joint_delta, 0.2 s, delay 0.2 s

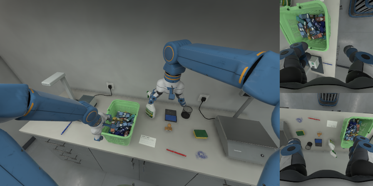R joints -20 26 13 84 -23 82 -52, 447 -25 1433, 0 0 -100, 0 100 0, 115, tips 0 -72 116, 15 70 117, -15 70 117. L joints 17 5 2 137 -44 20 20, 367 283 1240, 31 0 -95, -95 0 -31, 80, tips 0 52 116, 15 -50 117, -15 -50 118. Torso joints 439. Camera 64 18 1783, 75 16 -64, 21 -98 0

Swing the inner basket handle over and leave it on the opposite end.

done
